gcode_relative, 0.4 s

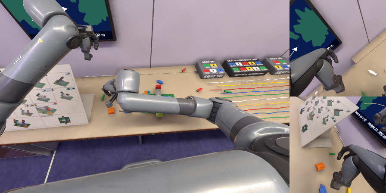R 456 85 882, 2 3 -100, 79 61 3, 26, tips 18 17 108, 26 75 109, 6 44 75, -13 40 67. L 596 144 1041, 1 0 -100, -99 17 -1, 25, tips 17 -18 108, 27 -75 109, 6 -44 75, -13 -40 67. Base. Head -9 56. Camera 120 -11 1364, 55 -9 -83, -16 -99 0

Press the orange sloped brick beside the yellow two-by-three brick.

T1 G91 G1 X-6.5 Y8.5 Z-12.4 A-0.5 B0.6 C-26.1 S25.8
T2 G91 G1 X0.0 Y0.0 Z0.0 A0.0 B0.0 C0.0 S24.8
